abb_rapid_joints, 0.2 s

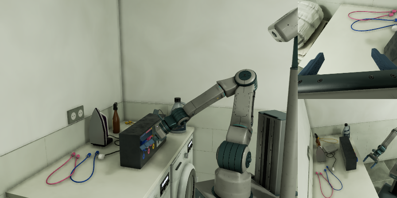R joints 142 45 93 140 79 -7 49, 347 -331 220, 78 -22 -58, -28 -96 -1, 110. Torso joints 586. Base. Camera 676 872 698, -28 -94 -20, -96 30 -2
MoveAbsJ [142.0,45.5,93.5,140.2,78.5,-6.8,49.3], vmax, fine, tool0;
g_MoveTo 110.0;
Set_torso [586.4];
Set_base [0.0,0.0,0.0];

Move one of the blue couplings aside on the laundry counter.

MoveAbsJ [141.9,45.5,93.4,140.1,78.5,-6.8,49.3], vmax, fine, tool0;
Set_base [25.0,-1.5,-7.0];
